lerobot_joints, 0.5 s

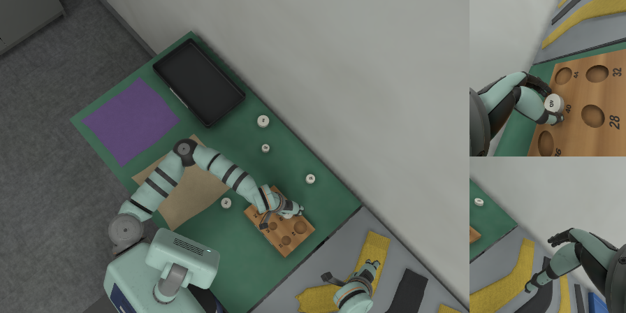R joints 170 88 -119 94 -103 90 -172, 584 -313 275, 0 1 -100, 100 0 0, 81, tips 13 -10 103, 18 89 104, 3 90 105. L joints 113 43 -73 96 93 -76 67, 601 -44 48, 0 0 -100, -79 62 0, 46, tips 13 -9 105, 18 -68 105, 4 -68 105. Torso joints 74. Base. Camera 256 -149 1555, 21 24 -95, 77 -64 1
{"right_j1.pos": 169.7, "right_j2.pos": 88.3, "right_j3.pos": -119.3, "right_j4.pos": 94.3, "right_j5.pos": -102.7, "right_j6.pos": 89.6, "right_j7.pos": -172.2, "right_grip.pos": 100, "right_thumb_x.pos": 12.6, "right_thumb_y.pos": -10.4, "right_thumb_z.pos": 103.3, "right_index_x.pos": 17.8, "right_index_y.pos": 89.0, "right_index_z.pos": 104.3, "right_middle_x.pos": 3.4, "right_middle_y.pos": 89.6, "right_middle_z.pos": 105.3, "left_j1.pos": 113.1, "left_j2.pos": 43.4, "left_j3.pos": -72.6, "left_j4.pos": 96.4, "left_j5.pos": 92.9, "left_j6.pos": -76.1, "left_j7.pos": 66.6, "left_grip.pos": 58, "left_thumb_x.pos": 12.6, "left_thumb_y.pos": -9.5, "left_thumb_z.pos": 104.6, "left_index_x.pos": 18.2, "left_index_y.pos": -68.4, "left_index_z.pos": 105.4, "left_middle_x.pos": 3.7, "left_middle_y.pos": -68.5, "left_middle_z.pos": 105.3, "t1.pos": 74.2, "forward.pos": 0.0, "left.pos": 0.0, "turn_left.pos": 0.0}

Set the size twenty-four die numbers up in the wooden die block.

{"right_j1.pos": 170.1, "right_j2.pos": 88.3, "right_j3.pos": -119.2, "right_j4.pos": 94.2, "right_j5.pos": -102.8, "right_j6.pos": 90.0, "right_j7.pos": -172.4, "right_grip.pos": 100, "right_thumb_x.pos": 12.6, "right_thumb_y.pos": -10.3, "right_thumb_z.pos": 103.3, "right_index_x.pos": 17.8, "right_index_y.pos": 89.0, "right_index_z.pos": 104.3, "right_middle_x.pos": 3.4, "right_middle_y.pos": 89.6, "right_middle_z.pos": 105.3, "left_j1.pos": 114.2, "left_j2.pos": 59.1, "left_j3.pos": -71.4, "left_j4.pos": 108.2, "left_j5.pos": 99.1, "left_j6.pos": -77.5, "left_j7.pos": 66.8, "left_grip.pos": 46, "left_thumb_x.pos": 13.1, "left_thumb_y.pos": -17.6, "left_thumb_z.pos": 103.6, "left_index_x.pos": 18.1, "left_index_y.pos": -62.0, "left_index_z.pos": 104.9, "left_middle_x.pos": 3.7, "left_middle_y.pos": -63.7, "left_middle_z.pos": 104.7, "t1.pos": 73.0, "forward.pos": 0.0, "left.pos": 0.0, "turn_left.pos": 0.0}
